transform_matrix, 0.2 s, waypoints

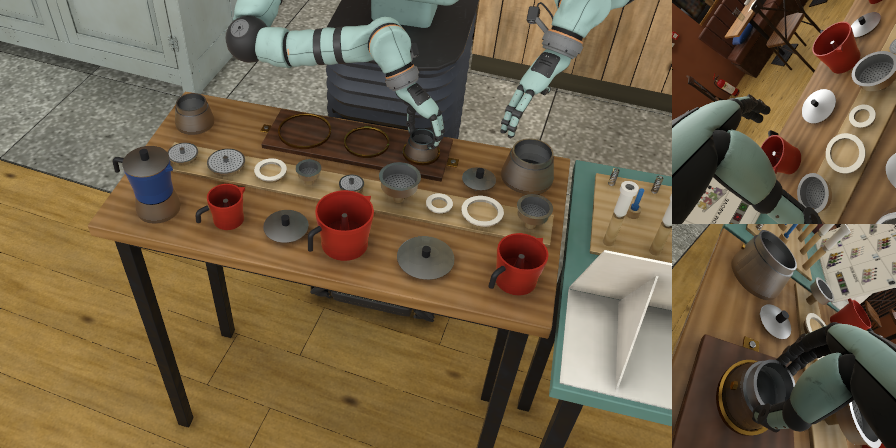R 376 130 858, 0 0 -100, 50 86 0, 43, tips 12 12 104, 18 68 105, 3 68 105. L 460 315 1011, 0 0 -100, -93 37 0, 81, tips 13 31 89, 18 -110 90, 3 -111 91. Base. Camera 1501 292 1788, -66 -20 -73, -28 96 -1
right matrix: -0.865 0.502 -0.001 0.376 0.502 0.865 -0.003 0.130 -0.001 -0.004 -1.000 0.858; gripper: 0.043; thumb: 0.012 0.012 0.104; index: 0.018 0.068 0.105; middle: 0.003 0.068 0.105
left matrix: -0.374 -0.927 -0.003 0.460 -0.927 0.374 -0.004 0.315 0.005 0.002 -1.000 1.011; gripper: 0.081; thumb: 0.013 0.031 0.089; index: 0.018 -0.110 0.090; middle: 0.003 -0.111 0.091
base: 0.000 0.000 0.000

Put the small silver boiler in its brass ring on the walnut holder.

right matrix: -0.865 0.502 0.001 0.376 0.502 0.865 -0.003 0.129 -0.002 -0.002 -1.000 0.857; gripper: 0.044; thumb: 0.012 0.011 0.104; index: 0.018 0.069 0.105; middle: 0.003 0.069 0.105
left matrix: -0.374 -0.927 -0.003 0.460 -0.927 0.374 -0.003 0.315 0.004 0.002 -1.000 1.011; thumb: 0.013 0.032 0.089
